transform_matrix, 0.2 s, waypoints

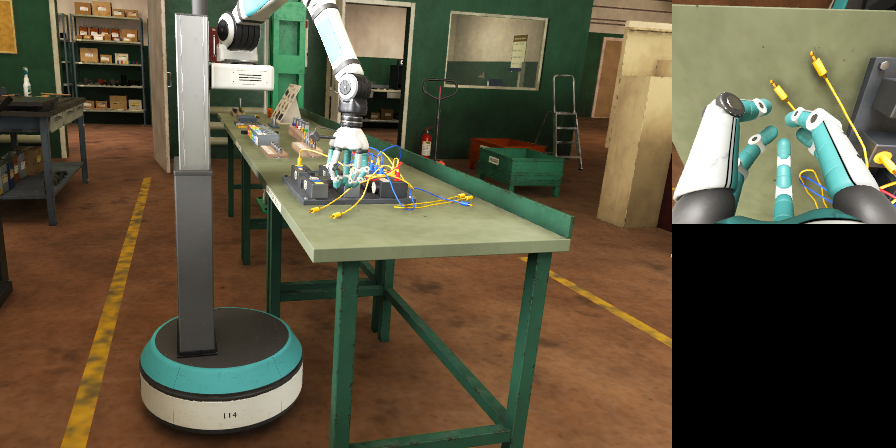R 296 -540 957, -7 -4 -100, 79 61 -8, 41, tips 0 -37 147, 15 -5 147, 14 20 146, -14 19 146, -15 -5 147. Base. Camera -137 -2013 1259, 26 93 -26, 97 -26 4
matrix: -0.612 0.788 -0.066 0.296 0.791 0.611 -0.043 -0.540 0.006 -0.078 -0.997 0.957; gripper: 0.041; thumb: 0.000 -0.037 0.147; index: 0.015 -0.005 0.147; middle: 0.014 0.020 0.146; ring: -0.014 0.019 0.146; little: -0.015 -0.005 0.147
base: 0.000 0.000 0.000

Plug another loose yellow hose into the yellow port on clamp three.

matrix: -0.614 0.787 -0.066 0.297 0.790 0.611 -0.051 -0.539 0.001 -0.083 -0.997 0.950; thumb: 0.000 -0.037 0.146; index: 0.015 -0.006 0.147; middle: 0.015 0.020 0.147
